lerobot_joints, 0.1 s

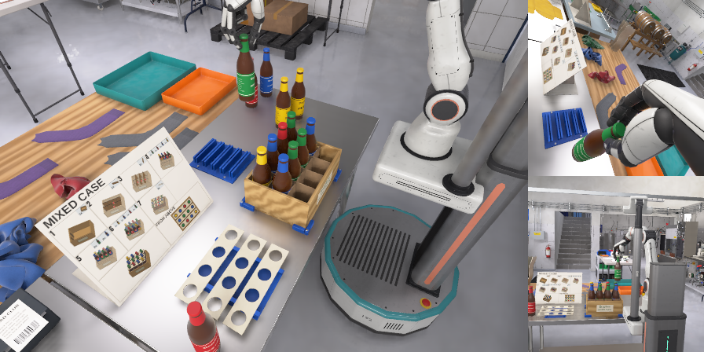R joints -4 17 73 6 73 -68, 694 149 415, 1 0 -100, 71 70 1, 20, tips 21 46 176, 34 88 178, 8 88 178, -15 60 80, -31 60 72. Torso joints 521. Base. Camera 137 1034 859, 34 -61 -71, -88 -48 0
{"j1.pos": -4.0, "j2.pos": 17.0, "j3.pos": 73.1, "j4.pos": 6.1, "j5.pos": 73.3, "j6.pos": -67.9, "grip.pos": 15, "thumb_x.pos": 21.4, "thumb_y.pos": 46.3, "thumb_z.pos": 175.9, "index_x.pos": 33.5, "index_y.pos": 87.8, "index_z.pos": 177.6, "middle_x.pos": 8.2, "middle_y.pos": 87.8, "middle_z.pos": 177.7, "ring_x.pos": -14.5, "ring_y.pos": 59.9, "ring_z.pos": 79.8, "little_x.pos": -31.2, "little_y.pos": 59.7, "little_z.pos": 72.3, "t1.pos": 521.5, "forward.pos": 0.0, "left.pos": 0.0, "turn_left.pos": 0.0}

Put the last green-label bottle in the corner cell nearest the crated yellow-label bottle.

{"j1.pos": -7.5, "j2.pos": 11.1, "j3.pos": 78.5, "j4.pos": 4.7, "j5.pos": 72.6, "j6.pos": -63.7, "grip.pos": 4, "thumb_x.pos": 24.4, "thumb_y.pos": 76.0, "thumb_z.pos": 164.9, "index_x.pos": 31.0, "index_y.pos": 72.7, "index_z.pos": 172.5, "middle_x.pos": 7.8, "middle_y.pos": 72.0, "middle_z.pos": 170.8, "ring_x.pos": -14.8, "ring_y.pos": 60.4, "ring_z.pos": 79.7, "little_x.pos": -30.4, "little_y.pos": 58.9, "little_z.pos": 72.1, "t1.pos": 521.7, "forward.pos": 0.0, "left.pos": -0.1, "turn_left.pos": 0.0}
